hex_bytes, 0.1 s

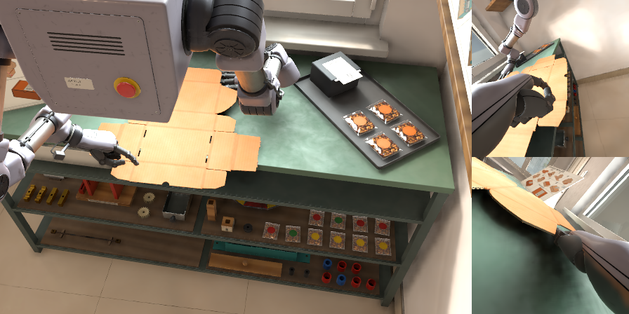R -12 1104 1215, -27 95 14, -84 -30 44, 28, tips 55 104 75, 30 140 101, 5 154 102, -20 144 98, -44 120 88. L -366 1052 871, 21 97 -11, -95 17 -27, 0, tips 32 -78 95, 26 -110 121, 5 -40 64, -11 -37 59, -27 -37 55. Base. Camera 1866, -1 76 65, 100 2 0

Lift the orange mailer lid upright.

800800800800800800B4B80080080080080080080080080080080080080080080079E7CA8058867CB742FFF8008008007FF7F17FF800800800800800800800800800800800800
